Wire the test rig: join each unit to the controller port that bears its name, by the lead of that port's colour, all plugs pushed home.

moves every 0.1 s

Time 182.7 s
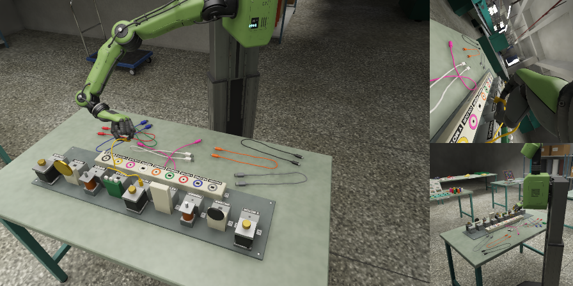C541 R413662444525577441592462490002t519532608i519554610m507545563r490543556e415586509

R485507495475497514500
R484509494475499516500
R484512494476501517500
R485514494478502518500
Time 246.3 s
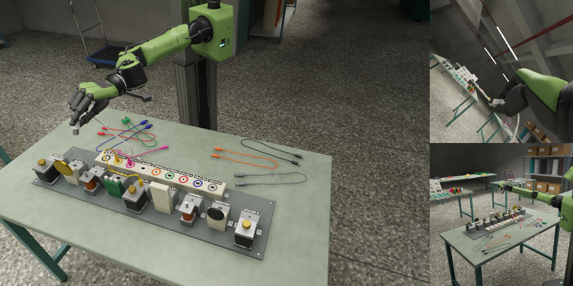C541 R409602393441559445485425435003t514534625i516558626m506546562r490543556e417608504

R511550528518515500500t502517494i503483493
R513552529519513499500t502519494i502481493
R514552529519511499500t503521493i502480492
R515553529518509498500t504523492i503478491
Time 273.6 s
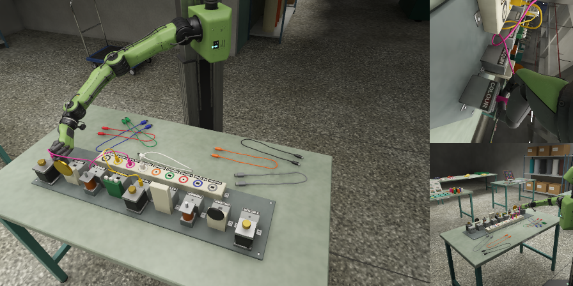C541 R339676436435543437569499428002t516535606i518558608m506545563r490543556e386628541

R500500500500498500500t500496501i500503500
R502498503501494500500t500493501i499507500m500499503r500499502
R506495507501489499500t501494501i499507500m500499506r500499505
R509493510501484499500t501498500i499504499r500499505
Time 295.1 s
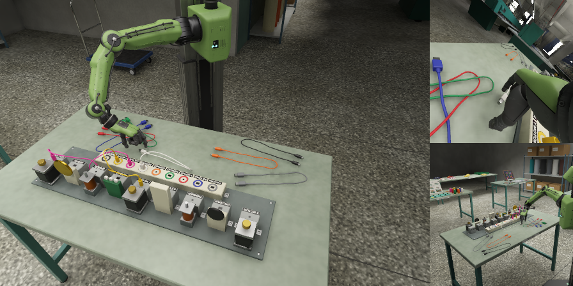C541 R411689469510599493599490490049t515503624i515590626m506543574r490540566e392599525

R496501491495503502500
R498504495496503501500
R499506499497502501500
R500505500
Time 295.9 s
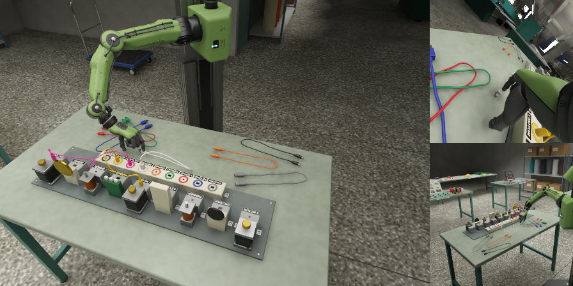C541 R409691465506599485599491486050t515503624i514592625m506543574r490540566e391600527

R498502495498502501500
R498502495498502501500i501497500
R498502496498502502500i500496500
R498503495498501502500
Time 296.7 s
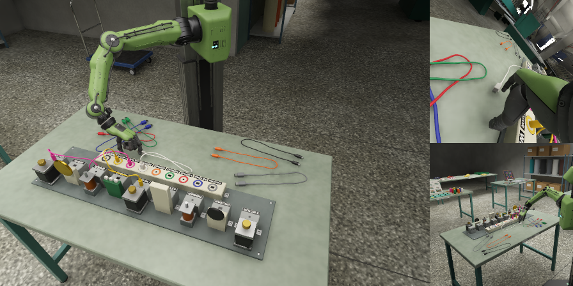C541 R407691461503598480598493482048t515503624i515589625m506543574r490540566e391601527

R499494497
hold
hold
hold
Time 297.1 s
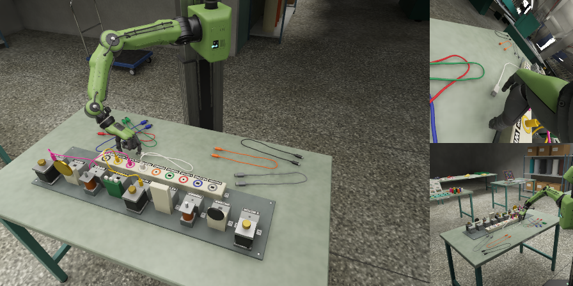C541 R406689461503598480598493482049t515503624i515590625m506543574r490540566e391600527

hold
R502492504502497497500t500504500i500494500
R502483508504494493500t500512500i500487500
R498477510500490490500t500512500i500487500
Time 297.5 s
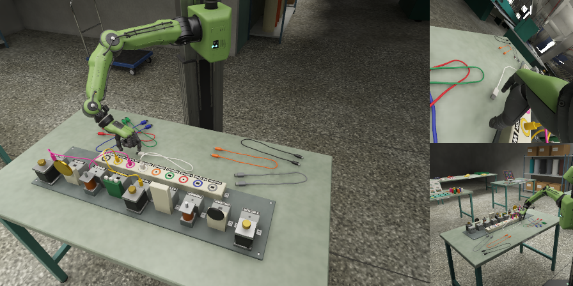C541 R407686462509598483598489486042t515507624i515584625m506543574r490540566e391599527

R493475512493486487500t500511500i500488500
R490478512485484487500t500510500i500490500
R489483511480484488500t500509500i500495500
R489487509477486489500t500507500i500496500
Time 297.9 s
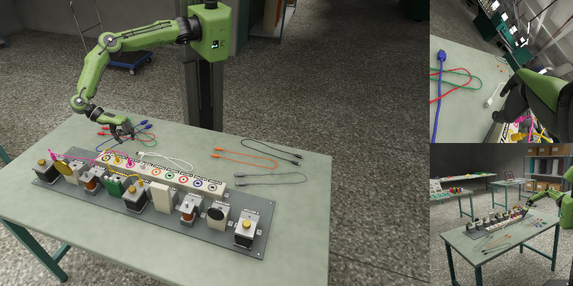C541 R404676466531590469595471512022t515520624i515571625m506543574r490540566e387604533

R490490509476488490500t501507498i501490498m500500499r500500499
R490492508475489491500t500501500i500498500m499500500r500500501
R490492508475491492500t501511498i501490498m500500499r500500499
R490494507474492493500t502523493i503480493m500500497r500500497
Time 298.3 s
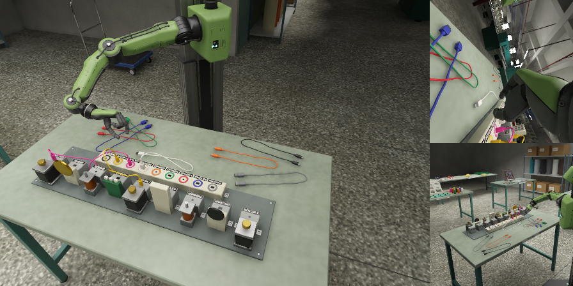C541 R400671469549568446586468539014t515526624i516566625m506543574r490540566e384613539

R491495507473493495500t500499501i500503501m500500501r500500501
R493497506472494496500t499491502r500500501
R494498506472494498500
R495500505472495501500i499506501
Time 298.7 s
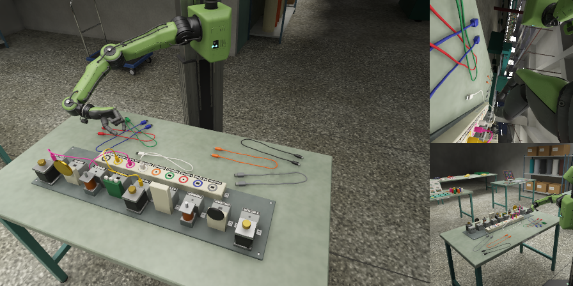C541 R397669471559538429580483558014t515527624i516567625m506543574r490540566e383620543

R496502503473495504500
R500505502475494509500
R502508500478493513500
R507511497481491518500
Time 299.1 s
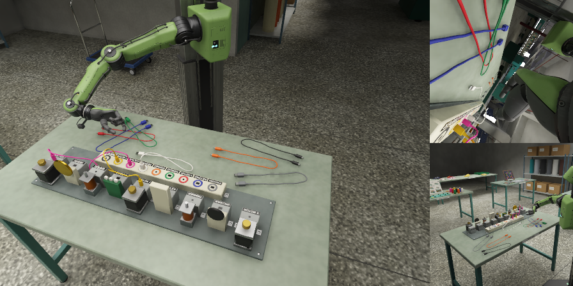C541 R396670472563517424574516565017t515524624i515569626m506543575r490540566e383621544

R509515496484490520500
R510515496488490518500
R509513496492492514500
R505507497496495509500
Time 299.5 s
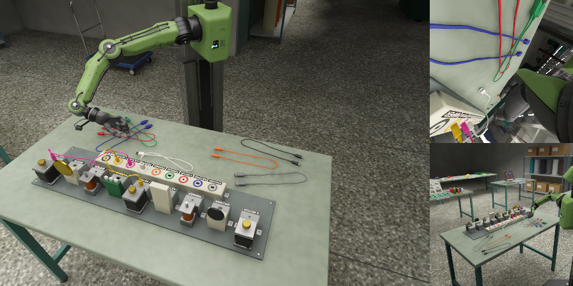C541 R400676470568519429558544568017t515524624i515569626m506543575r490540566e383613540

hold
R500500500
hold
hold
R500497500
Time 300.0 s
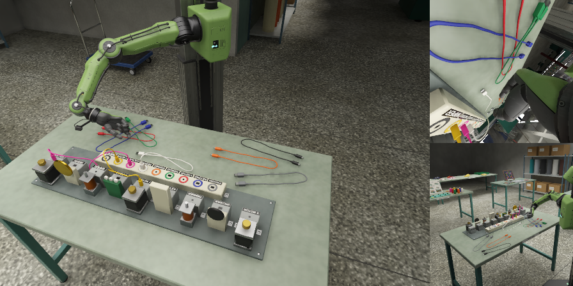C541 R401677470569521431554548569017t515524624i515569626m506543575r490540566e383612539

R500493500e500494500
R501488500e500488501
R501483501e500482501
R501479501e500480500
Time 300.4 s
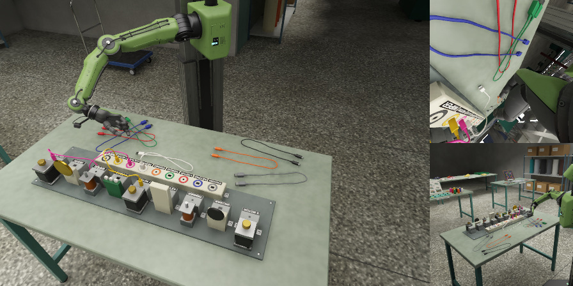C541 R401673470569521431554548569017t515524624i515569626m506543575r490540566e383607539

R500475501e500478500
R500471501e500477499
R501472501e500477499
R502476501e500478500
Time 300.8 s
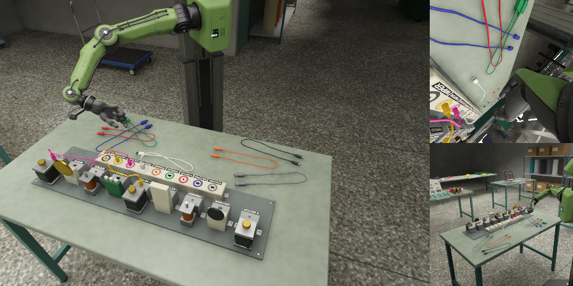C541 R401662470570521431554548569017t515524624i515569626m506543575r490540566e384597539

R501477501e500479500
R500477501e500478500
R501477501e500478500
R501477502e500479500
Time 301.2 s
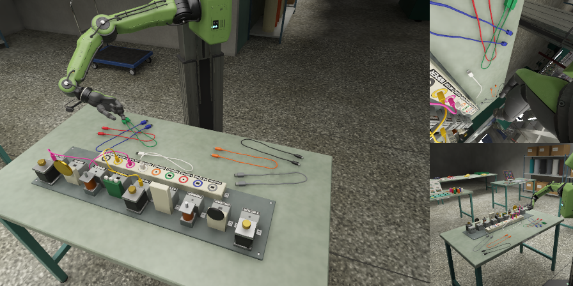C541 R401651470570521431554548569017t515524624i515569626m506543575r490540566e384587539

R501477502e500478500
R501475501e500478500
R501475501e500478500
R501477501e500478500
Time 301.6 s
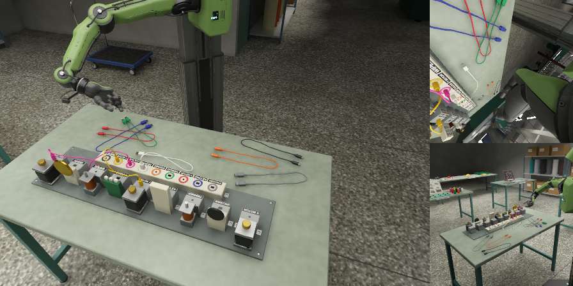C541 R401641470570521431554548569017t515524624i515569626m506543575r490540566e384577539

R501477501e500478500
R501477501e500478500
R501476501e500478500
R501477501e500478500
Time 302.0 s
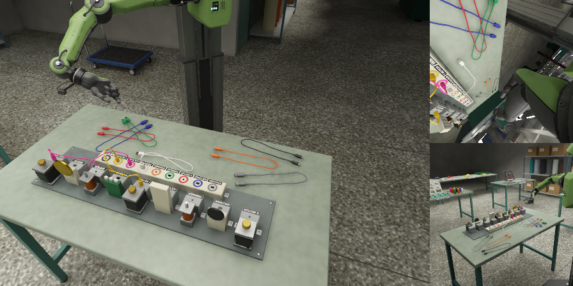C541 R401631470570521431554548569017t515524624i515569626m506543575r490540566e384567539

R501476501e500478500
R501476501e500478500
R501478501e500479501
R501482501e499480502
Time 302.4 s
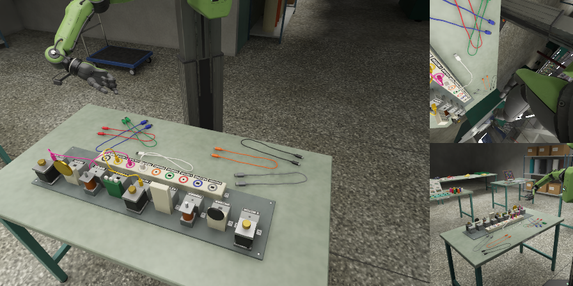C541 R401621470569521431554548569017t515524624i515569626m506543575r490540566e384557539

R500487502e499485502
R500492501e500492501
hold
hold
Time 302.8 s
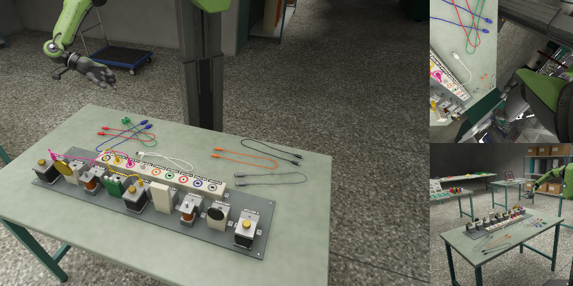C541 R401617470569521431554548569017t515524624i515569626m506543575r490540566e383552539

R502512498498503502500
R504525497496507504500
R506537498495511506500
R507542498495513508500
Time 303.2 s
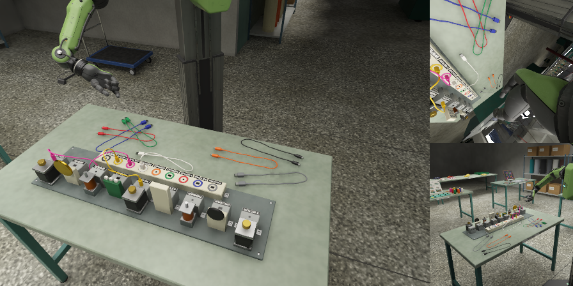C541 R402627469561521424558554561017t515524624i515569626m506543575r490540566e382556542

R507543500495514509500
R506541501495514509500
R506537501496515510500
R506533501496515511500
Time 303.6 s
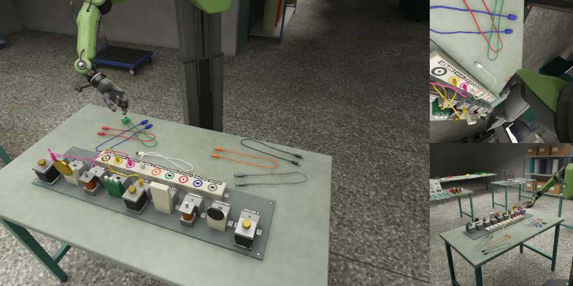C541 R404645469540522411561566544017t515524624i515569626m506543575r490540566e381563550

R505529502497515511500
R505526504497515511500
R504524505498515511500
R503521506498515511500
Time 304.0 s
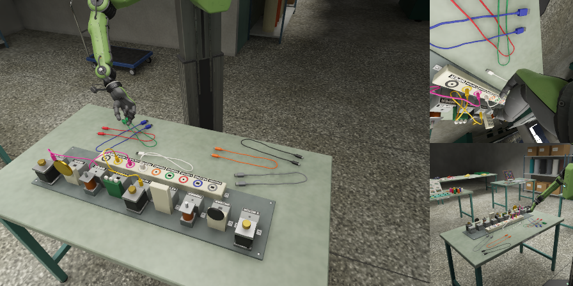C541 R406657470516522404557578527017t515524624i515569626m506543575r490540566e381571558

R503517506499515511500
R503515507500515512500
R503512509501515512500
R503511510502515512500
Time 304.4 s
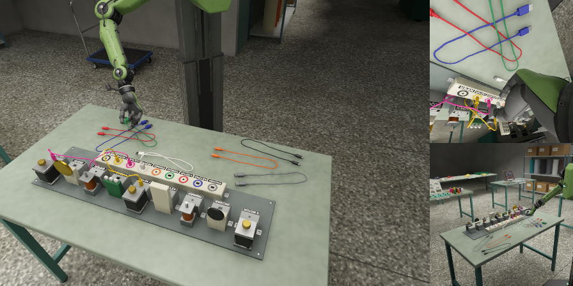C541 R406664473490521403547587514017t515524624i515569626m506543575r490540566e383581565

R502510511503515513500
R502509512504515513500
R502507512506514513500
R502506513508513513500
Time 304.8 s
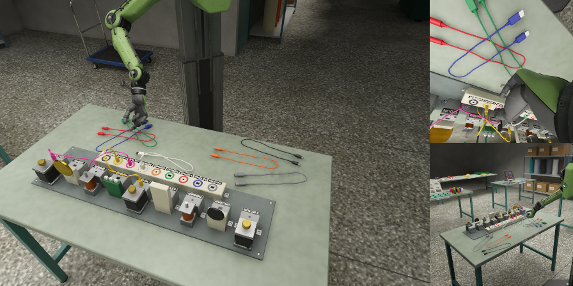C541 R406668478465522409532594511017t515524624i515569626m506543575r490540566e389593571

R503506515510512514500
R503506516513511514500
R504506518515510514500
R505505519518509513500
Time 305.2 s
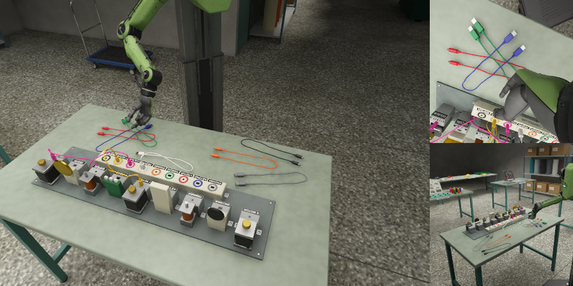C541 R407670485446529421515596525017t515524624i515569626m506543575r490540566e399605573

R506505520522507513500
R506505522525506513500
R507506523527504511500
R507507523528502509500
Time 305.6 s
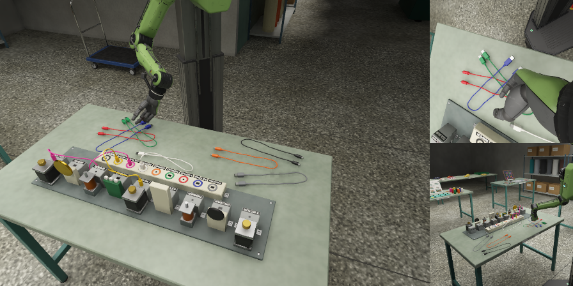C541 R409673495434543438501583556017t515524624i515569626m506543575r490540566e412615570

R508508523529499506500
R509510523529498504500
R509513523529497502500
R509514523528496500500
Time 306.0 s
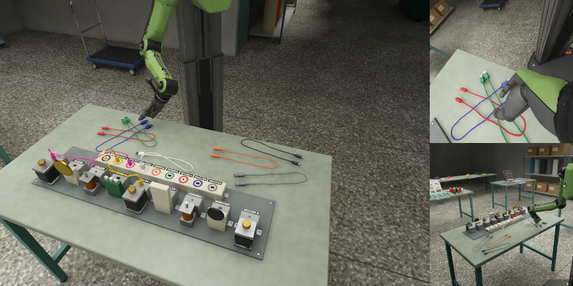C541 R413679506433562459495551586017t515524624i515569626m506543575r490540566e422620566

R509513520524496498500
R508510515519497498500
R505505508511499499500
hold
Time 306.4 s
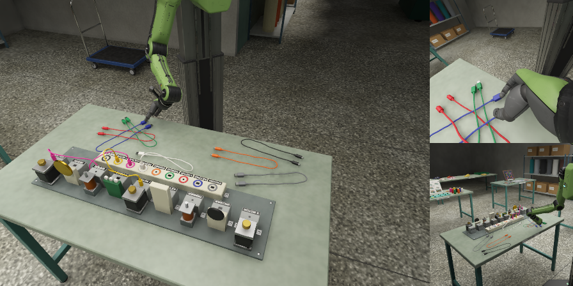C541 R416683514436573476492525596017t515524624i515569626m506543575r490540566e428622563

R501500500500500500500
hold
hold
B506500498
B517500495
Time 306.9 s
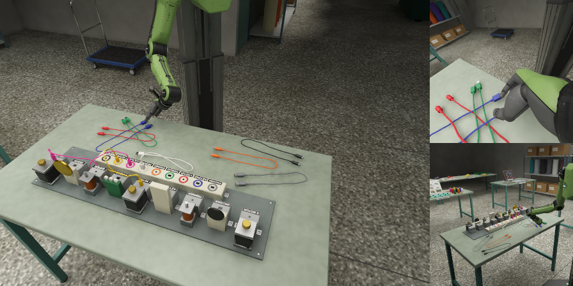C541 R416683513436573476492525596017t515524624i515569626m506543575r490540566e429622563

B530500492
B541500489
B550499486
B557499484
